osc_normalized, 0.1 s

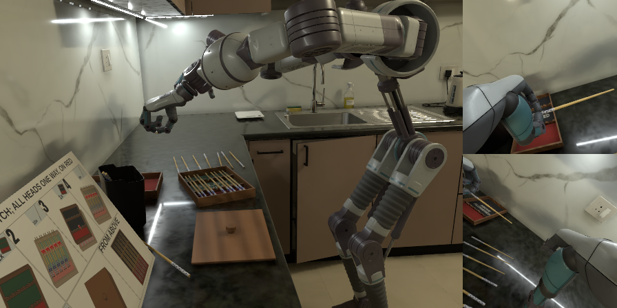R 676 -332 1067, 0 0 -100, 100 0 0, 119, tips 21 -14 152, 30 130 154, 6 130 154. L 849 50 998, 19 -23 -96, -98 -5 -18, 0, tips 24 -48 133, 27 -68 136, 9 -55 82. Base. Camera 814 1361 1284, -16 -95 -28, -98 18 -4

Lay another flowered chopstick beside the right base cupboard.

[0.000, 0.000, 0.000, 0.000, 0.000, 0.000, -1.00, 0.000, 0.000, 0.000, 0.000, 0.000, 0.000, 0.000, 0.000, 0.000, -0.019, -0.092, -0.116, -0.016, 0.043, 0.012, 1.00, 0.000, 0.006, 0.000, 0.000, 0.000, 0.000, 0.000, 0.000, 0.011, 0.000, 0.000, 0.000]
